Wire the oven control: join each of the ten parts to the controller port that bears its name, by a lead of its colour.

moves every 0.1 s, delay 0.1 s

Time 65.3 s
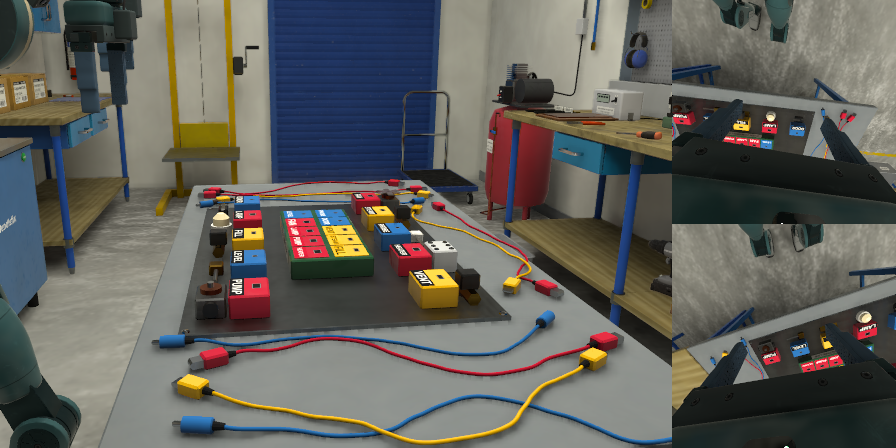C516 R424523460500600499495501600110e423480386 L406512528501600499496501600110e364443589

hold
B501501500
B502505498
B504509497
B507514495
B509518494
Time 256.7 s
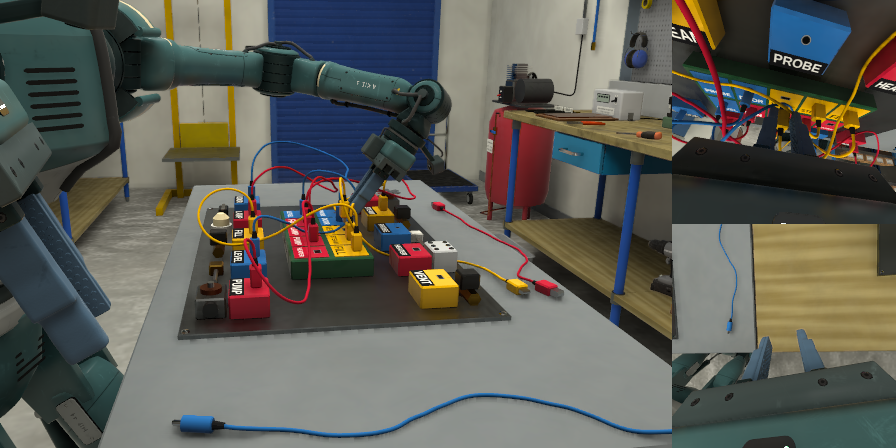C516 R470540326540591514532500405036e385528302 L508568504443582491514500401018e473513542

hold
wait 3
L501504500
L501507501500501500500
L500508501
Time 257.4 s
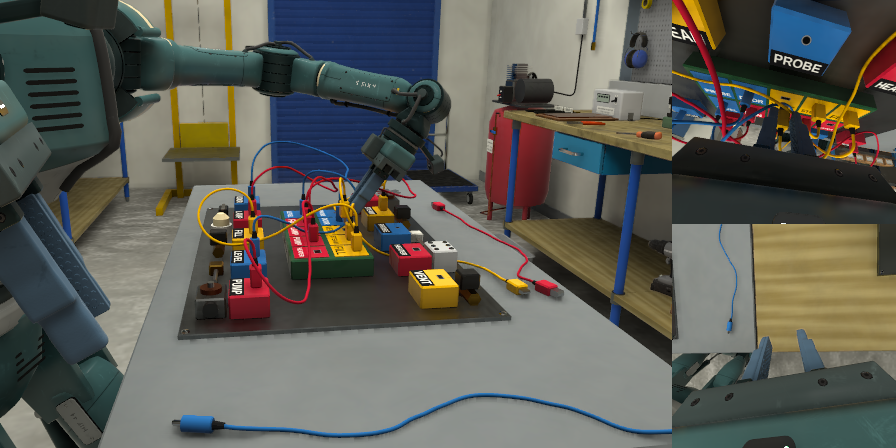C516 R470540326540591514532500405036e385528302 L508569504443582491514500401018e473514541

L500508500
L500511500
L500515499
L499515499
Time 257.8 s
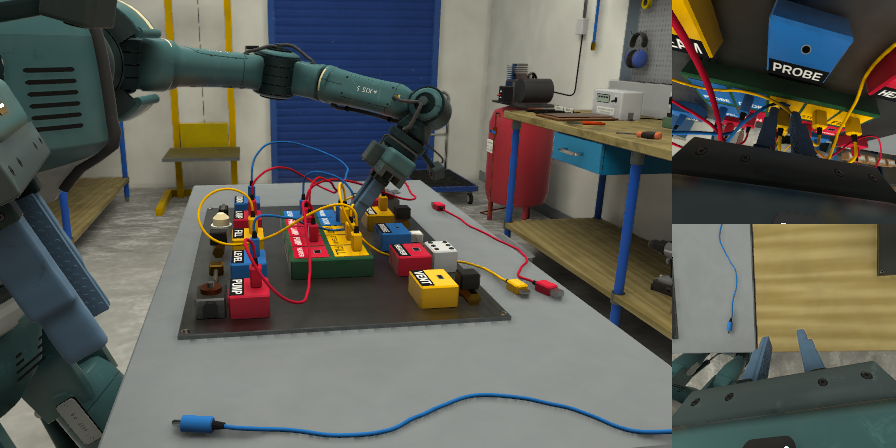C516 R470540326540591514532500405036e385528302 L509572505442581492513500401018e474515540

L499514498
hold
L498514498
L498512498
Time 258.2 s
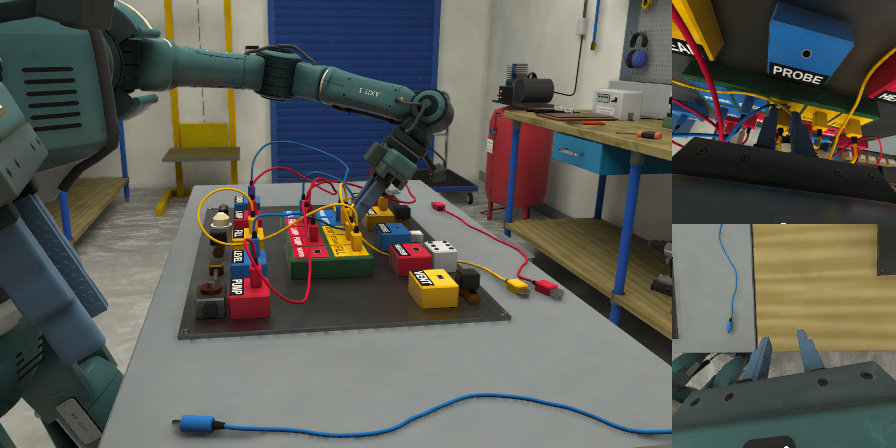C516 R469540326540591514533500405036e385528302 L509572505441581492513500401018e474515540

L498503498
L498493498
L499492498
hold
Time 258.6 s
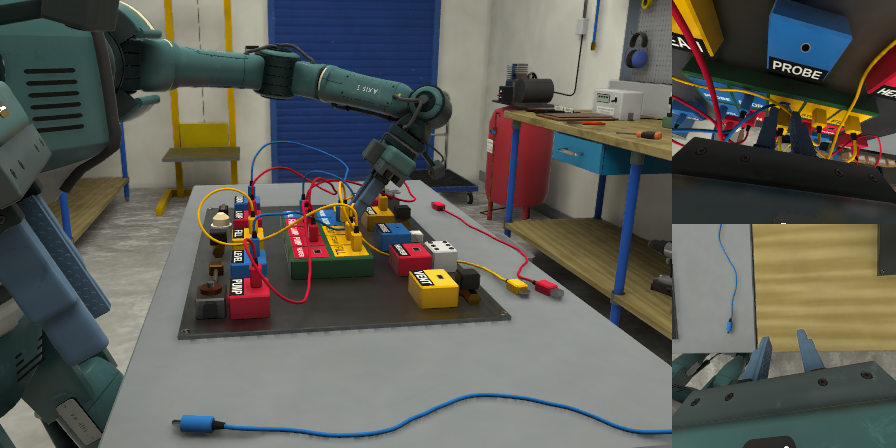C516 R470540326540591514532500405036e385528302 L509570504443582492514500401018e473514541

hold
hold
hold
hold
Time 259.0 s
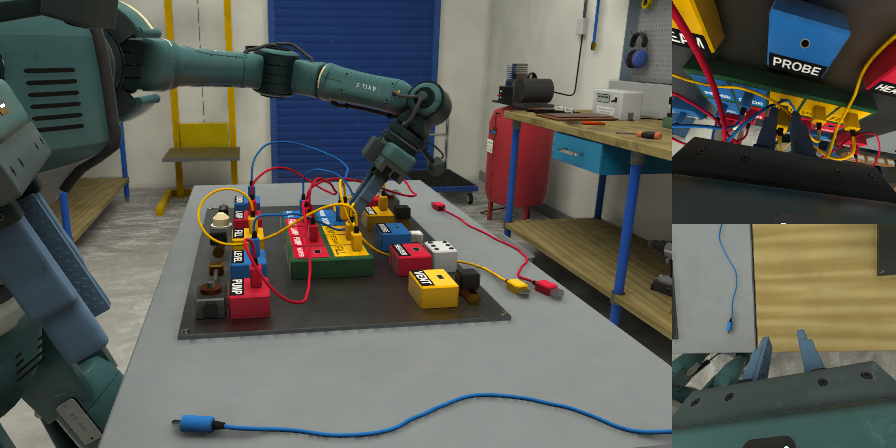C516 R470540326540591514532500405036e385528302 L509569504443582492514500401018e473514541

hold
L500502500
L500503501
L500505501
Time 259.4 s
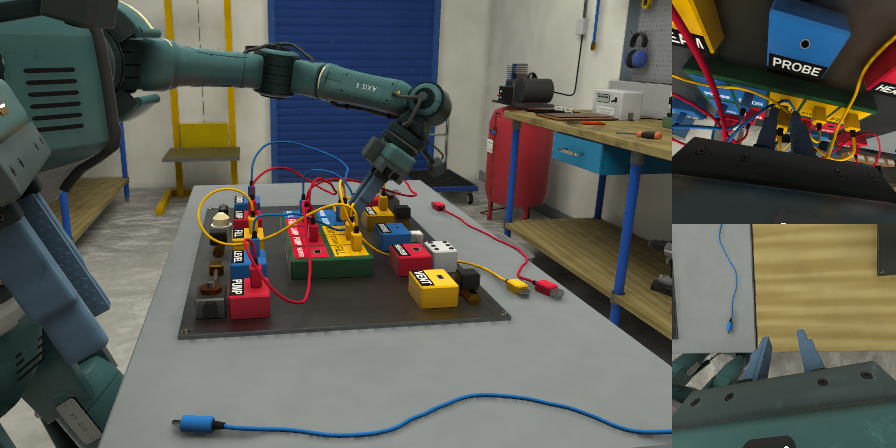C516 R470540326540591514532500405036e385528302 L509570504443582492514500401018e473514541

L500507500
L500511500
L500513500
L500510501
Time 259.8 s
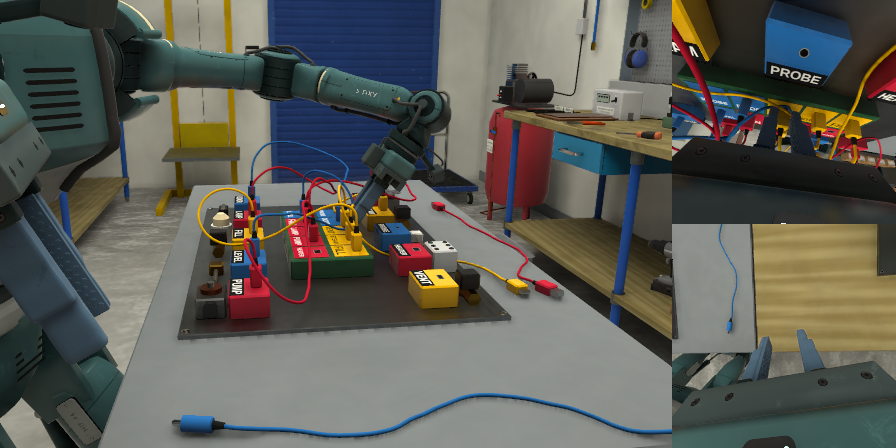C516 R470540326540591514532500405036e385528302 L509573504443582492514499401018e473515541

hold
L500507501
hold
hold
L499512501
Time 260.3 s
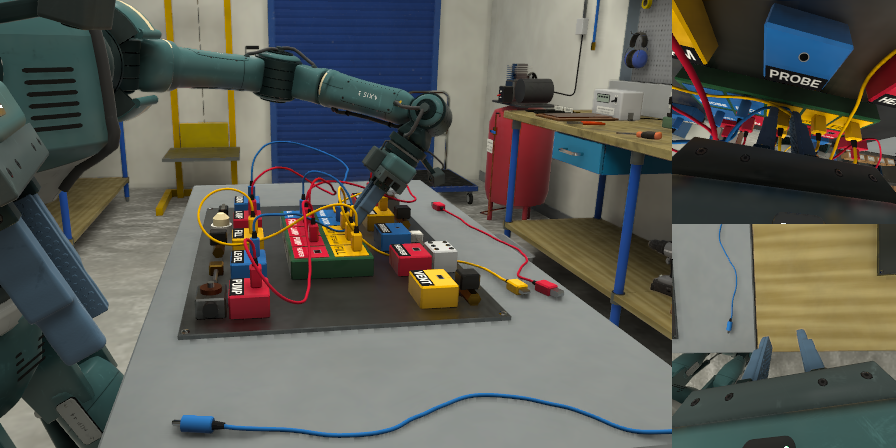C516 R470540326540591514532500405036e385528302 L509574504442581491514499401018e474516540

L499516501
L499515501
hold
hold
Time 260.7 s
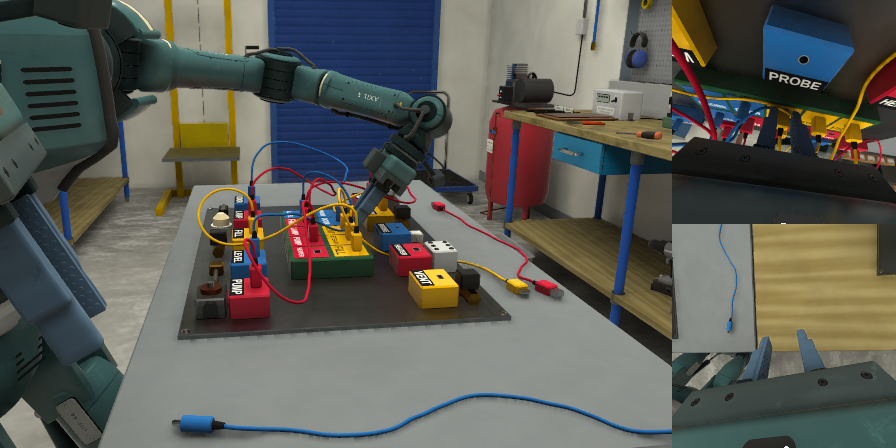C516 R469540326540591514532500405036e385528302 L509574504442581491514499401018e474516540

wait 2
L499506501
L499500501
L500498501
hold
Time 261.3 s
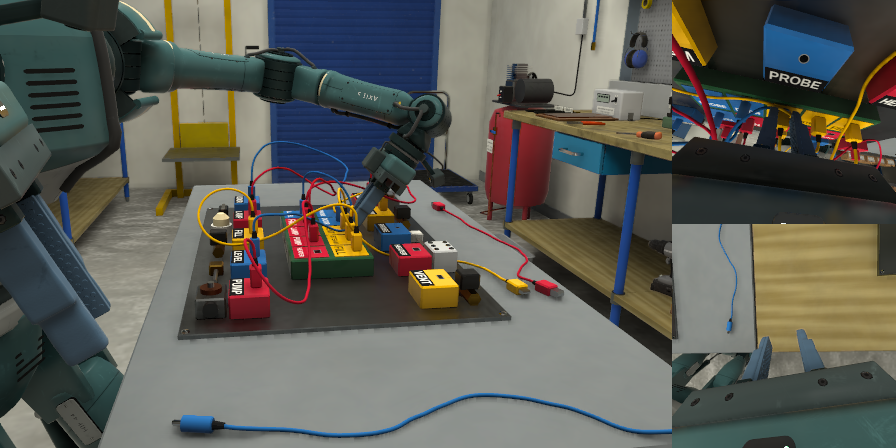C516 R470540326540591514532500405036e385528302 L509574504443582491514499401018e473516541

hold
hold
L500499501500500500510
L500499501500500500507
hold
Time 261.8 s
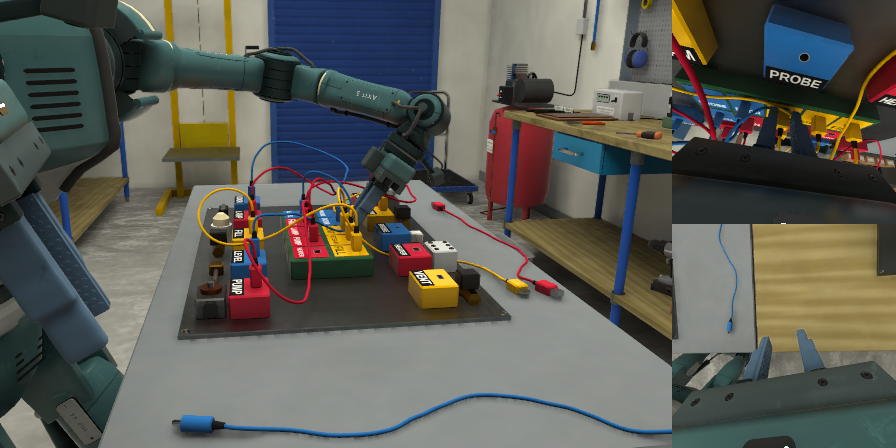C516 R470540326540591514532500405036e385528302 L509574504443582491514499401026e473515541

hold
L500493499
L500480499e499488502
L500468500501502496500e496478506
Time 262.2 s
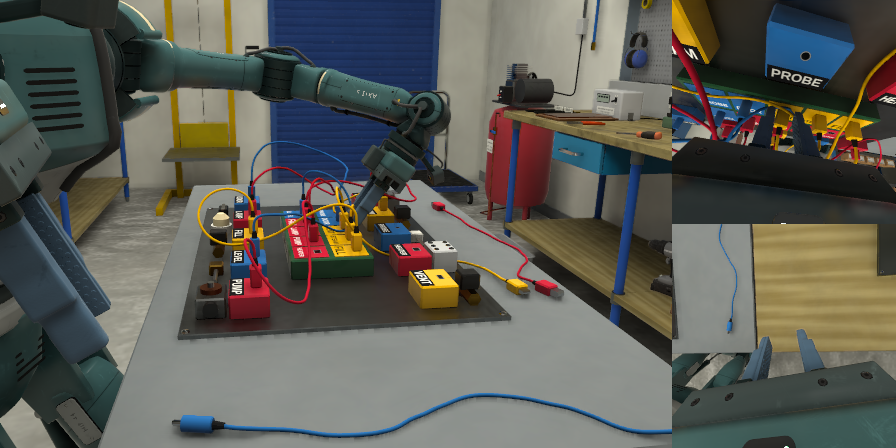C516 R470540326540591514532500405036e385528302 L509571504443582491514499401025e473513541

L500460500502505490500e490474510
L500456500501506486500e488476512
L501454500501506484500
L501454500501507484500
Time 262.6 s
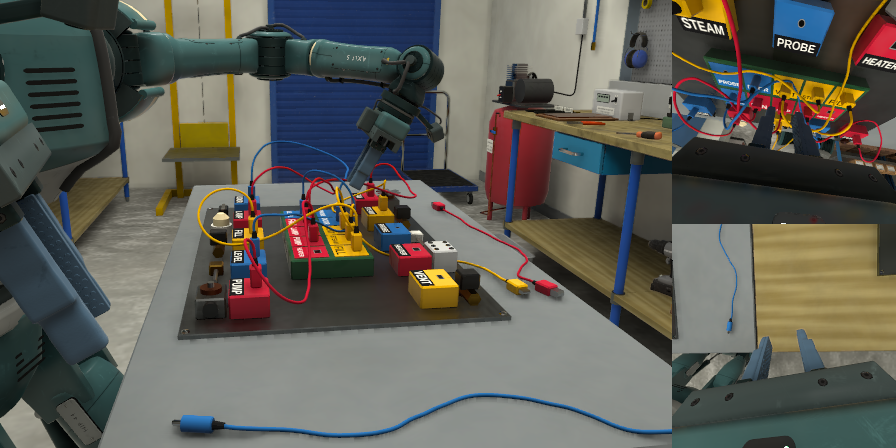C516 R470540326540591514532500405036e385528302 L509553504457590496507499400025e467503547

L500456499501507484500
L500461499500507484511
L501467500499507484500
L501477500499505488500
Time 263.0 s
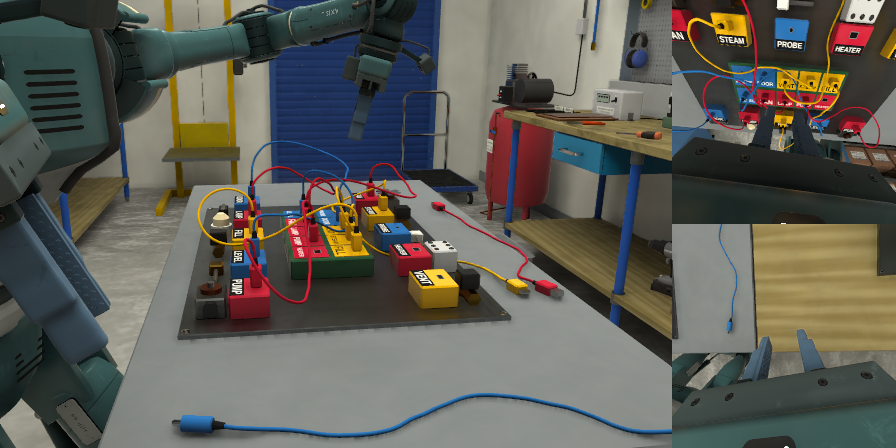C516 R470540326540591514532500405036e385528302 L509536504478598501497500400026e463498550

L500490500500502495500
hold
hold
L500501500500500500500
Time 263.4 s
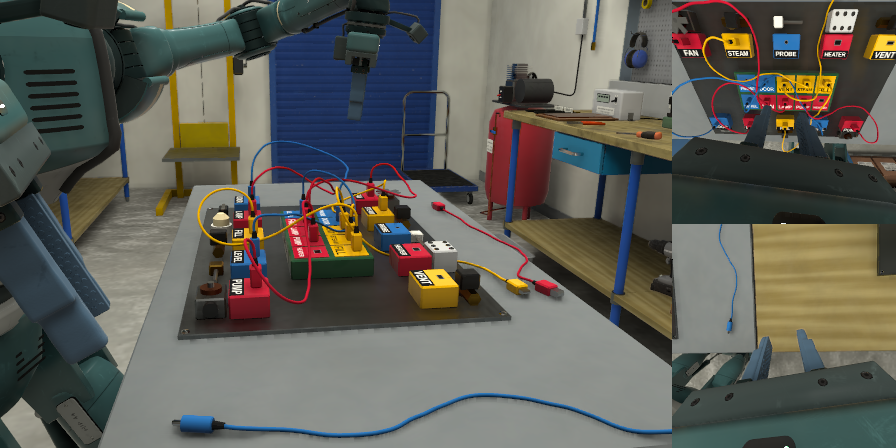C516 R470540326540591514532500405036e385528302 L509530504489599501493500400036e460497551

hold
hold
hold
B501495500
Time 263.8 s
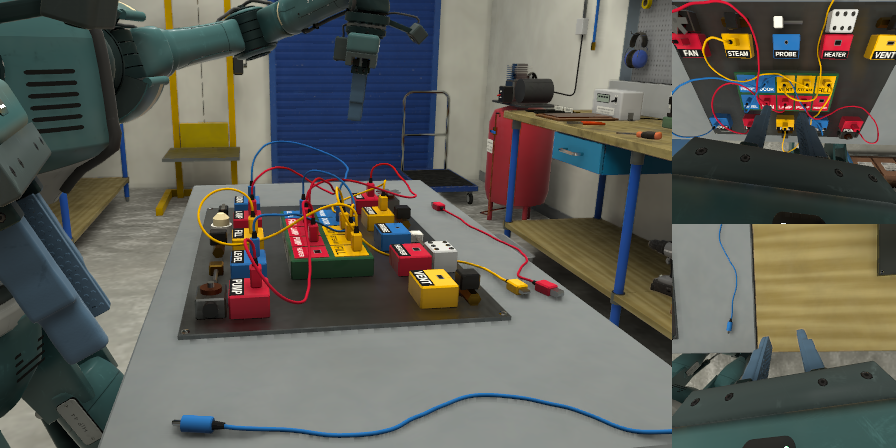C516 R470540326540591514532500405036e385528302 L509530504489599501493500400036e460497551

B503487499
B505479498
B507474497
B507473497
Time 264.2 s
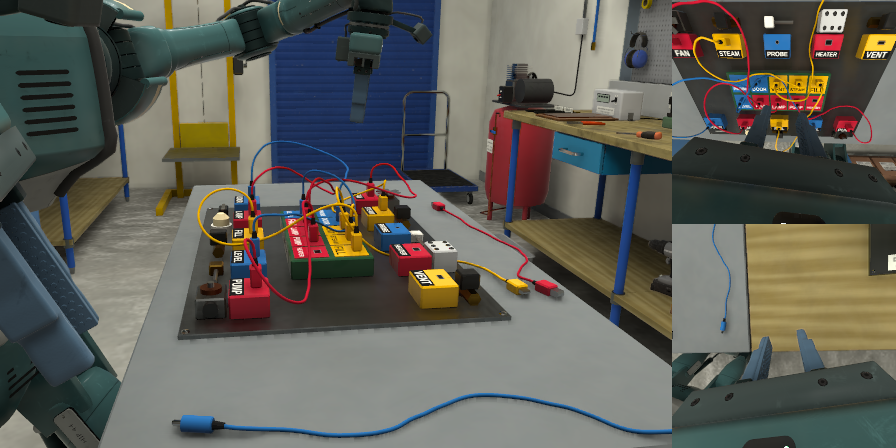C516 R470540317540591513532500405036e386528294 L510530495489599501492500400036e462497543

B505478497
B503485498
hold
hold
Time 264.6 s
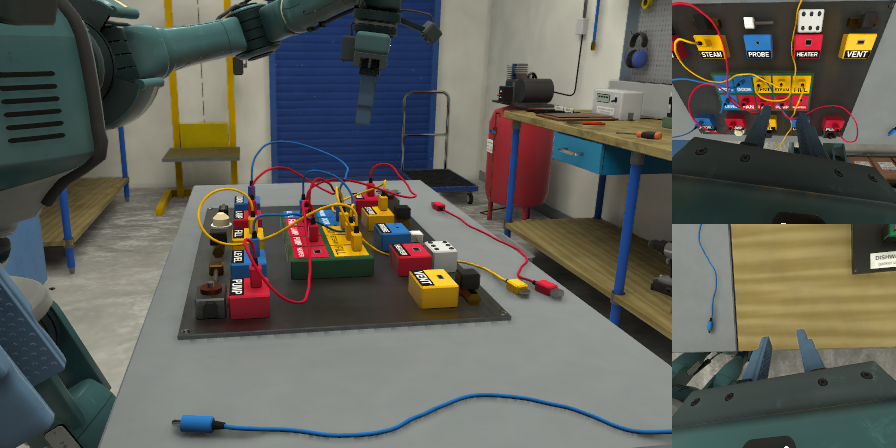C516 R471540309540591513531500405036e386528287 L512530487489599501491500400036e464497535

hold
hold
hold
hold
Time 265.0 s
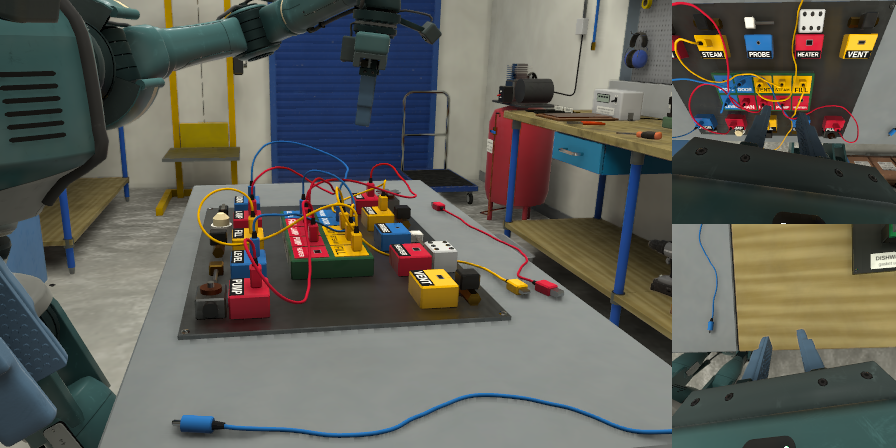C516 R471540310540591513531500405036e386528287 L512530488489599501491500400036e464497535

hold
L511499495499506495500
L522499488499512490500
L529500484498514489500
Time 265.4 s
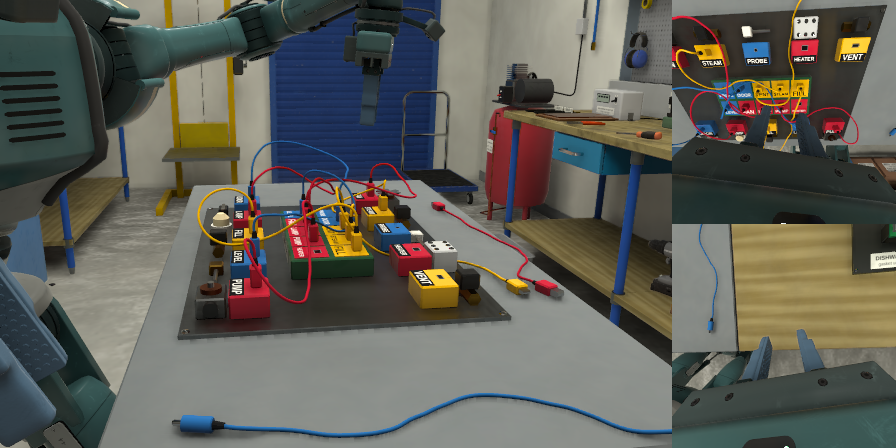C516 R471540310540591513531500405036e386528287 L516530485497600501483500402036e465496534

L534501482497514489500
L536502482496513489500
L537503481496513489500
L537506481495514489500
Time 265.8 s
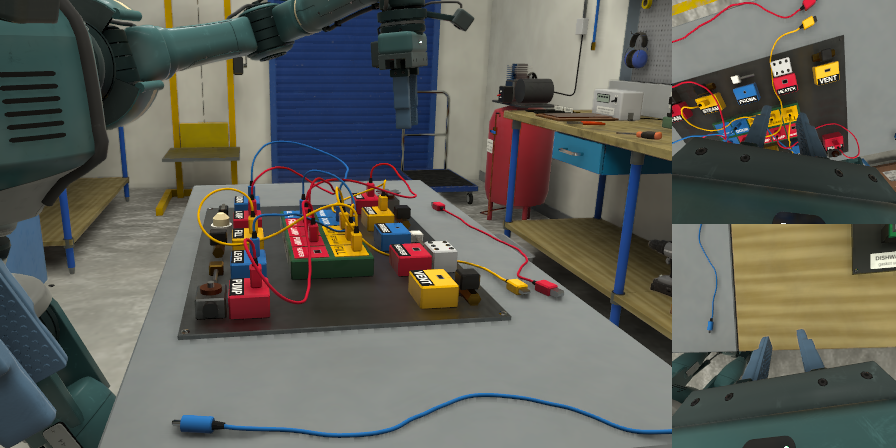C516 R471540310540591513531500405036e386528287 L532531477513599495463500407036e471497529

L536509481495514489500
L535511482494513489500
L534513482493513489500e509508492
L533518483493514490500e507508493
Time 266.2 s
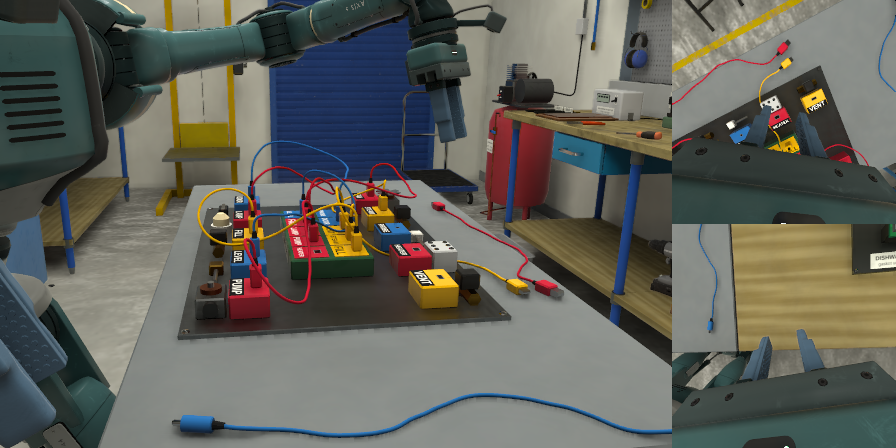C516 R471540310540591513531500405036e386528287 L548535469526595482444500417036e476500525

L531522484493514490500e508514493
L529525485492513491500e508519493
L526529487491513491500e507520494
L522533488491514491500
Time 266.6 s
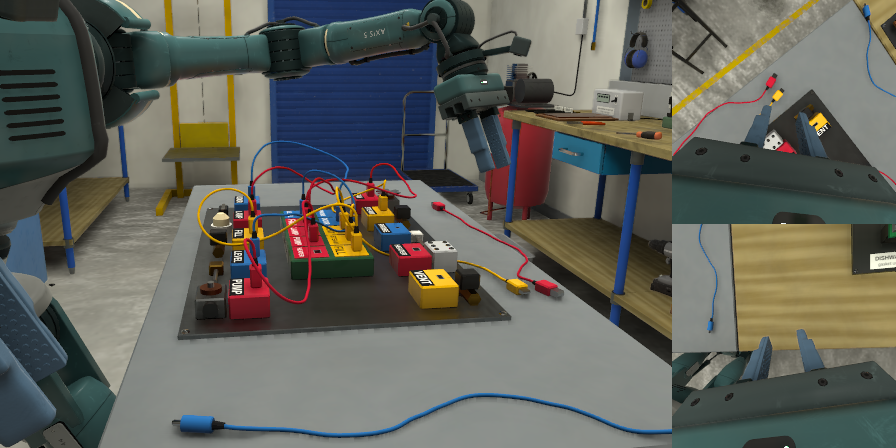C516 R471540310540591513531500405036e386528287 L561546462533588466428500430036e479507521

L518535490491514492500
L514538493490513493500
L510538494490513493500
L507535496490513494500
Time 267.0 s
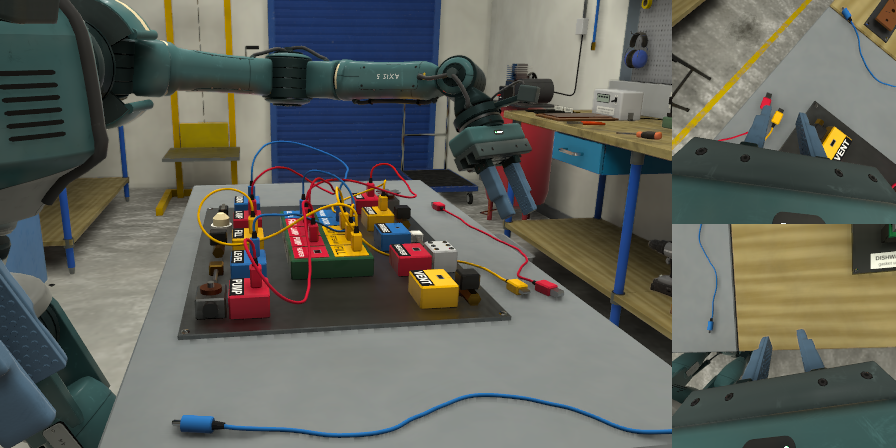C516 R471540310540591513531500405036e386528287 L567562459533578447415500447036e480519519

L504531498490514494500
L502526499489514495500
L500520500490513496500
L500511499494508497500
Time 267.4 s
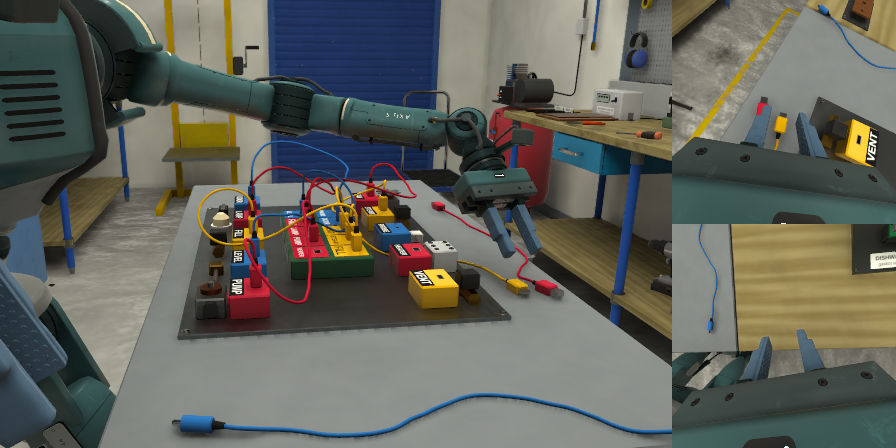C516 R471540310540591513531500405036e386528287 L568574458526566429406499465036e481530514

hold
hold
hold
hold
hold
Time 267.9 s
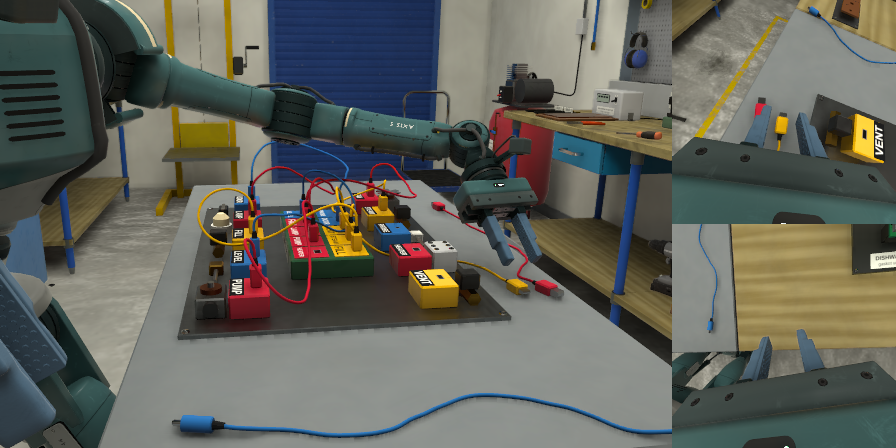C516 R471540310540591513531500405036e386528287 L568575458525564428406500467036e481531513

hold
L498511501500500500490
L497522501
L497524500
L499518500
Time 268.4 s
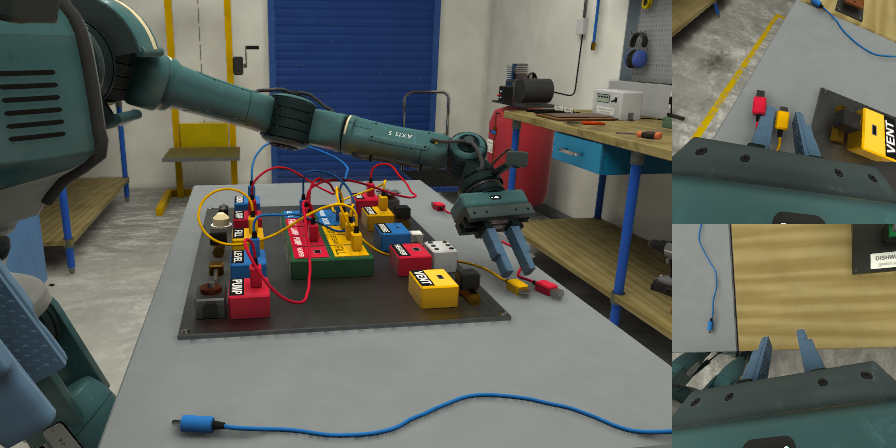C516 R471540310540591513531500405036e386528287 L568582458525564428405500467026e481534512

L500511501
L500506501
hold
hold
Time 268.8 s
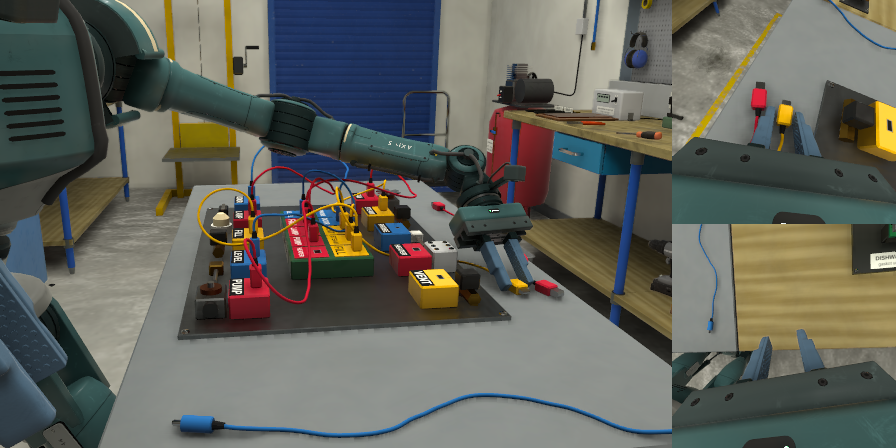C516 R471540310540591513531500405036e386528287 L568585458525564428406500467026e481535511

L500502499500500500474
hold
L499502499
hold
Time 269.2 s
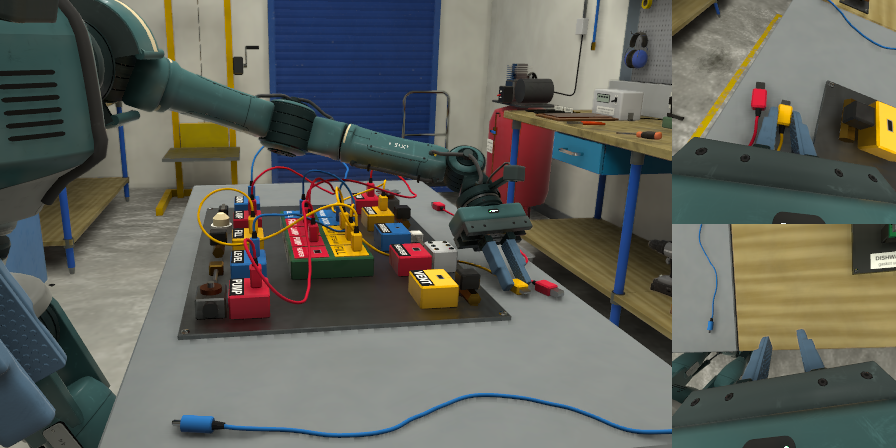C516 R471540310540591513531500405036e386528287 L568585458526564427406501467018e481536511

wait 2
L499497499506506502500
L499491499511512504500
L500485499512514503500
L499482500513514502500
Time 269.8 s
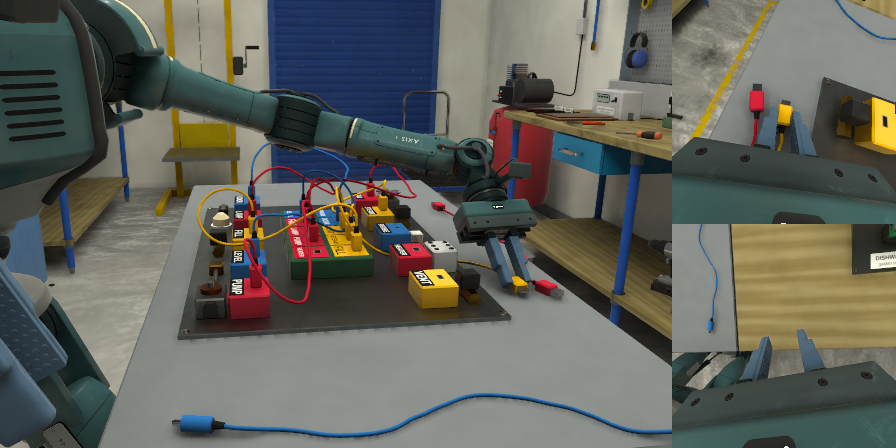C516 R471540310540591513531500405036e386528287 L567583458515572432402500478018e486530504

L497479500513514502500
L496477498513515501500
L494475497513515500500
L491473497513514500500
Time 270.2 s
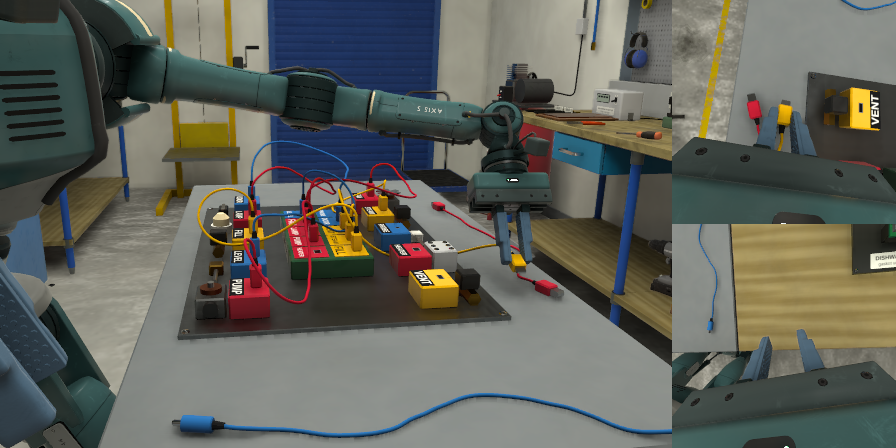C516 R471540310540591513531500405036e386528287 L566573457500584446400500501018e492520496

L488474496513514499500
L485476494512514498500
L483478494512514498500
L481481493512515498500
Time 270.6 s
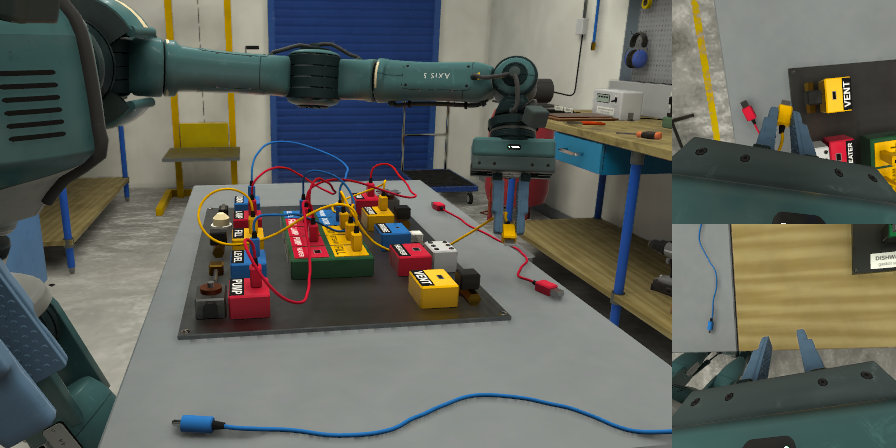C516 R471540310540591513531500405036e386528287 L560562455493593464402501522018e492512497

L480484492512515497500
L479488492512514496500
L478493492511514495500
L479496492511514494500
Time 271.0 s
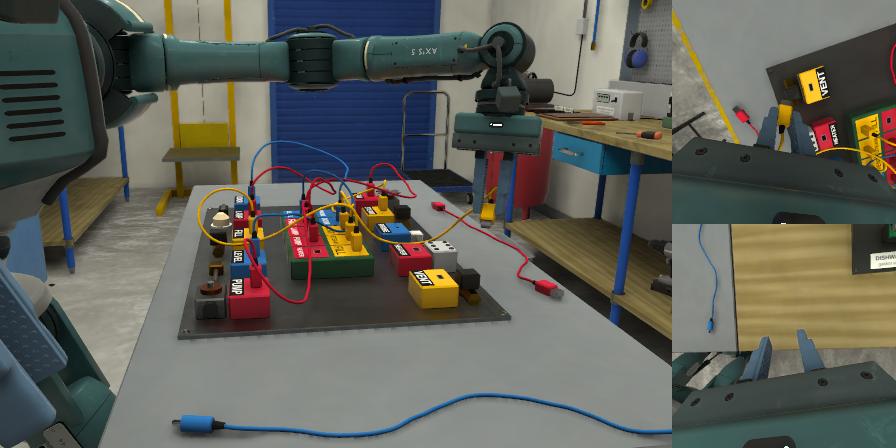C516 R471540310540591513531500405036e386528287 L551556452492599485410500543018e491507500

L481500493511514494500
L483503493510514494500
L485507494510514493500
L488508496509515492500
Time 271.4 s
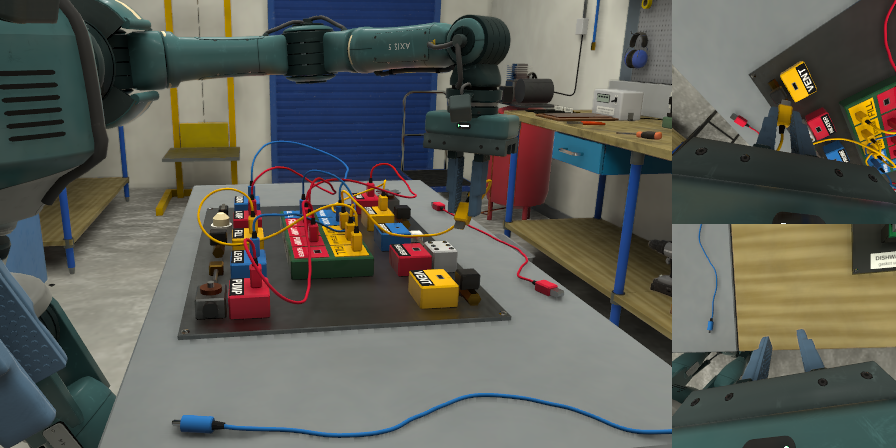C516 R471540310540591513531500405036e386528287 L543556449501600502421500562018e490505502

L491508497509515492500e498494503
L494508498509514491500
L496508498508514491500
L497508499507514490500
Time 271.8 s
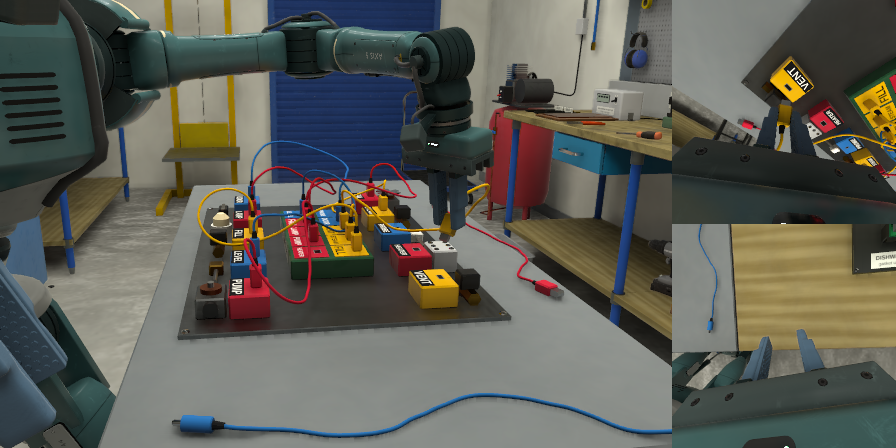C516 R471540310540591513531500405036e386528287 L539560447517598514437499578018e490503503

L497508500507514489500
L498508500506514489500
L499507500506515489500
L499507500505515489500
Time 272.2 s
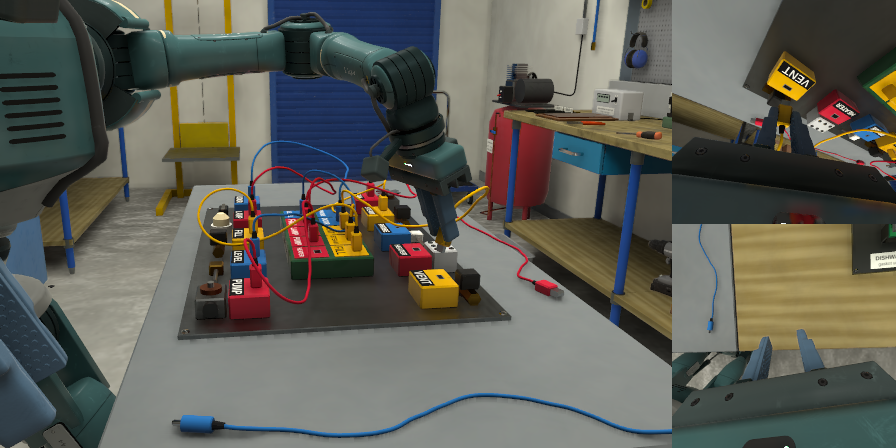C516 R471540310540591513531500405036e386528287 L538563447536591518455500590018e488504506

L499507500504514489500
L500507500504514488500
L500507500503514488500
L500506501502513489500
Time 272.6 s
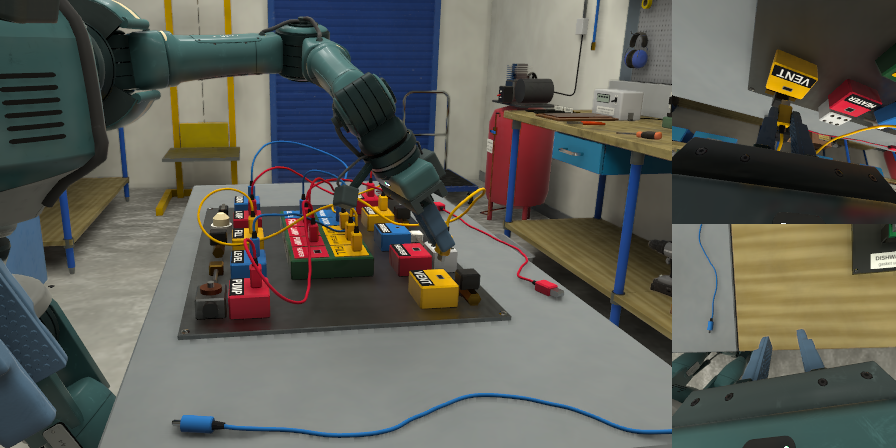C516 R471540310540591513531500405036e386528287 L538566447556582514477499597018e486505511

L500503500501508493500
hold
L500500500
hold
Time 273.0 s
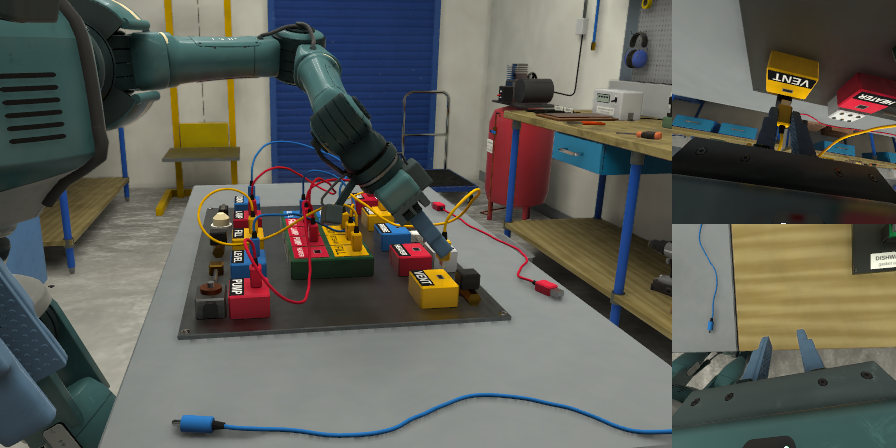C516 R471540310540591513531500405036e386528287 L538568447564577509486500599018e485506513

hold
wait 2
L499504500
L498508500501501499500
L498509500
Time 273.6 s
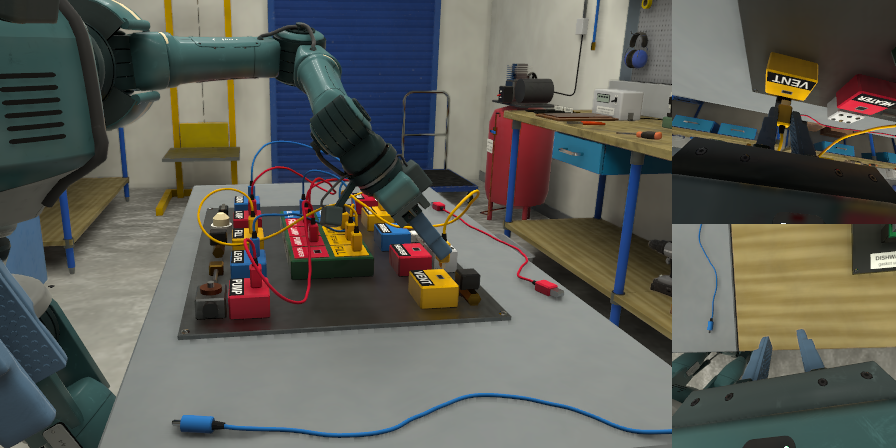C516 R471540310540591513531500405036e386528287 L538569447564576509486499599018e485507513

L499508499
L500511499
L500513500
L500510501
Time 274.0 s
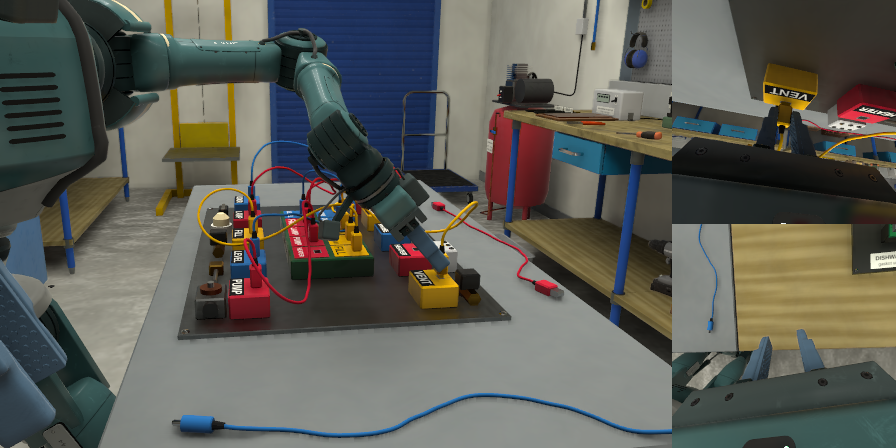C516 R470540310540591513531500405036e386528287 L537573447565576509487499599018e486509512

hold
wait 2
L500508501
L500511501
L500512501
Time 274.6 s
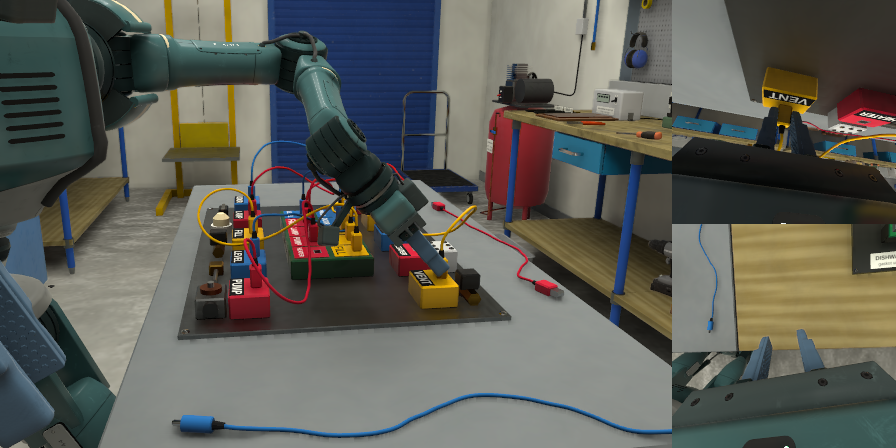C516 R470540310540591513531500405036e386528287 L537574447565575509487499599018e486510512

hold
hold
L500506501
L500500501
L500499501
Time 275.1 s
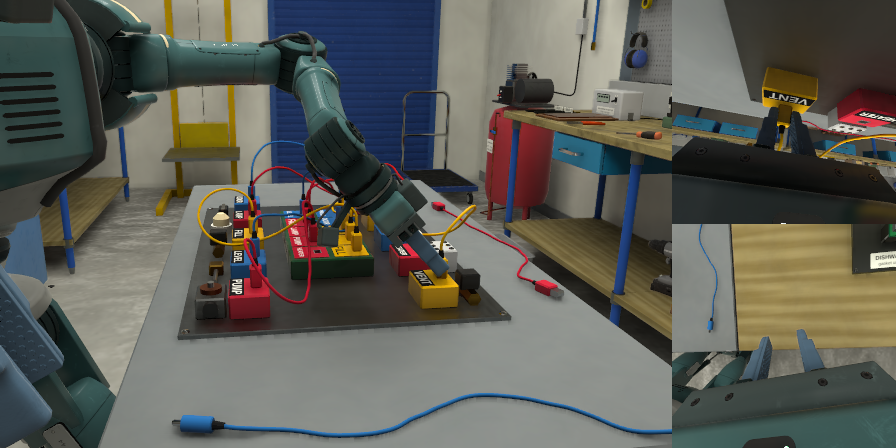C516 R470540310540591513531500405036e386528287 L537574447565575509487499599018e486509512

hold
hold
L500498500
L500498500500500500510
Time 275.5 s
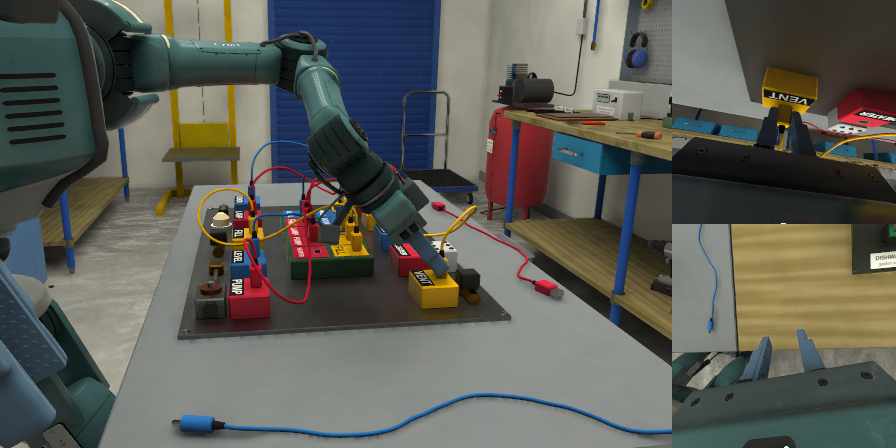C516 R471540310540591513531500405036e386528287 L537574447564576509487499599018e486509512

L500498500500500500507
hold
hold
L500498500
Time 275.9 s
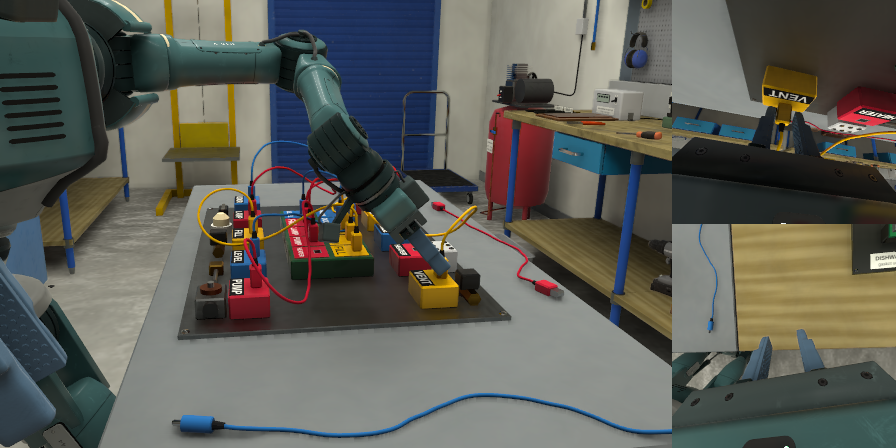C516 R471540310540591513531500405036e386528287 L537573447564576509487499599025e486509512

L500484500
L500468500500499501500
L499457500499499507500
L499452498498500514500
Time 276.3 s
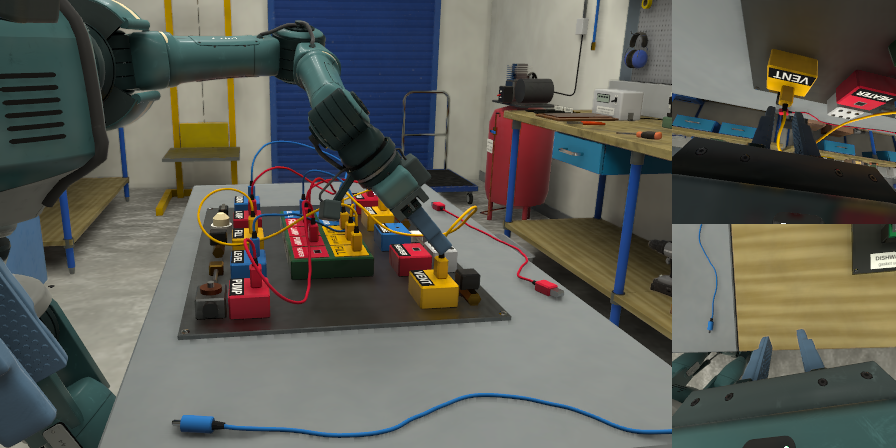C516 R471540310540591513531500405036e386528287 L537561447561579509486499599025e484503514

L496449495498500517500
L491449490498500517500
L484455482498499517500
L478462474498499518511e507477476
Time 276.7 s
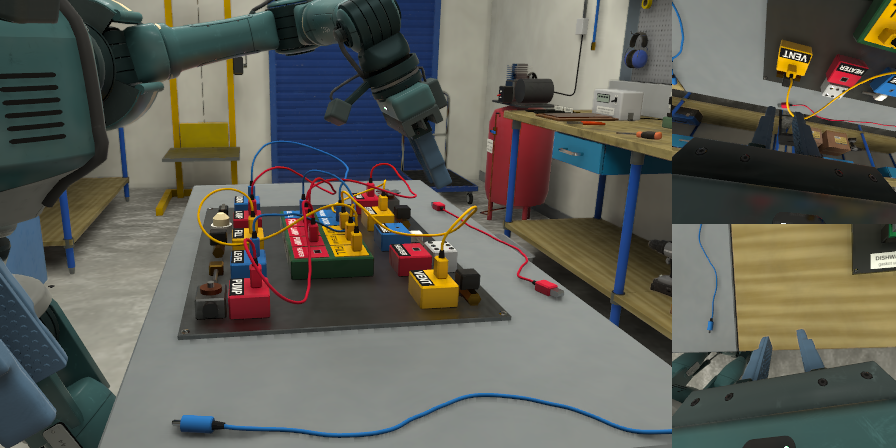C516 R471540310540591513531500405036e386528287 L533539443539592506486499599025e485492510

L472473468498499518500
L467484464497499517500
L465494462497499517500
L465499461498500517500
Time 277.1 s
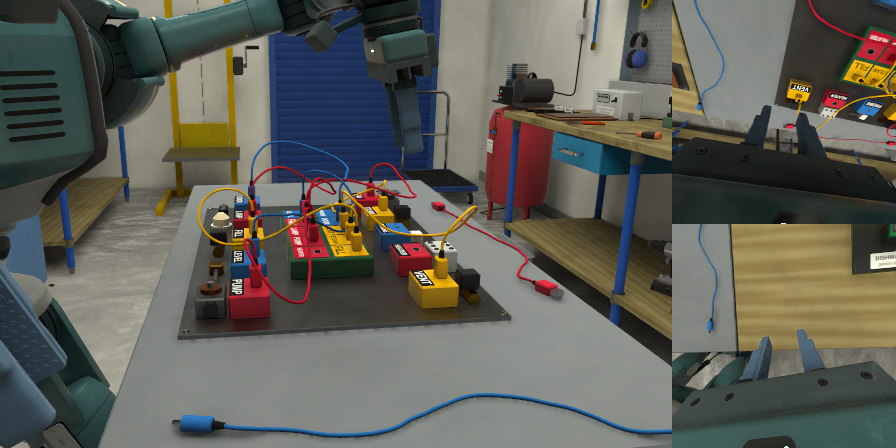C516 R471540310540591513531500405036e386528287 L521531429516599503486500599036e488487500

L465504460498500517500
L466507461497499517500
L466511462497498517500
L466513462497499517500
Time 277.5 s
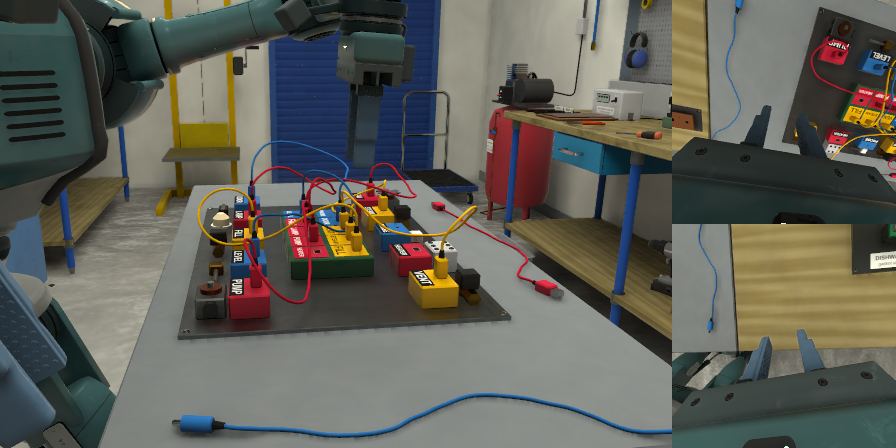C516 R471540310540591513531500405036e386528287 L506533412490599499485499599036e492489486

L467515462497499517500e505515471
L467518463497499516500e504517472
L468521464497499516500e503522473
L469523465496498517500
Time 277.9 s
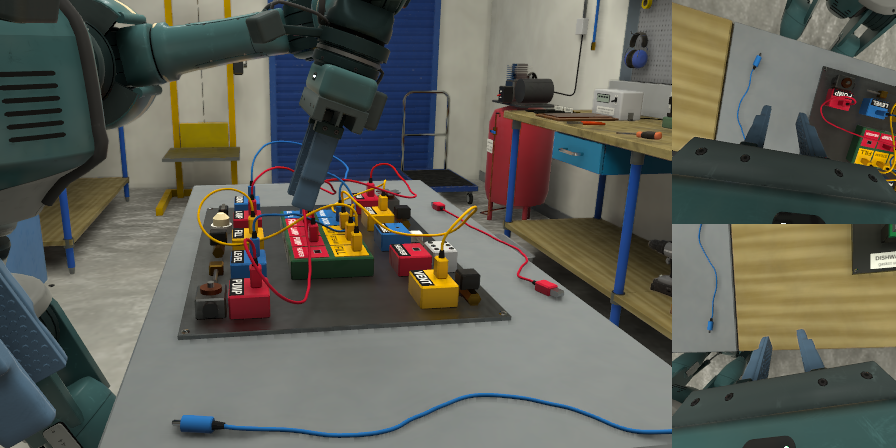C516 R471540310540591513531500405036e386528287 L489541393462592494484499599036e495498470

L470527467496498517500
L472530468497498517500
L474534471497498517500
L477537474496498516500
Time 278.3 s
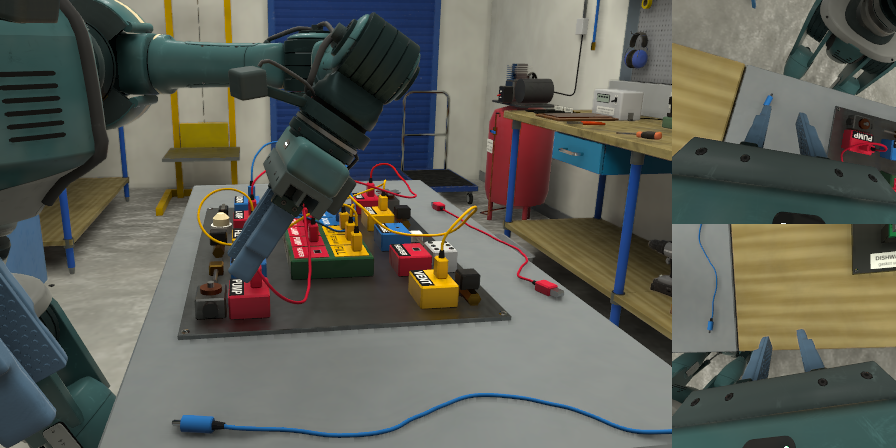C516 R471540310540591513531500405036e386528287 L478553381442581490481499598036e495509461

L482540480496498516500
L487540486496498516500
L493535491496498516500
L497527496496498515500
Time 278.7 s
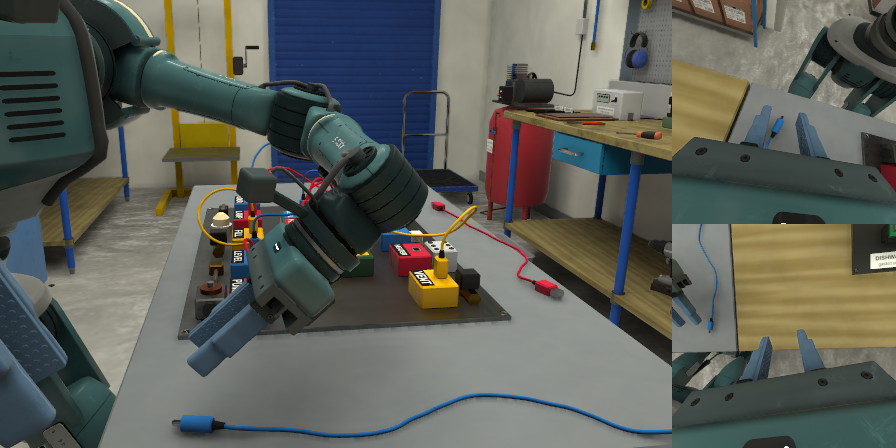C516 R471540310540591513531500405036e386528287 L471571372422560483478499598036e489531453

L499515499497498509500
L500505500499499503500
hold
hold
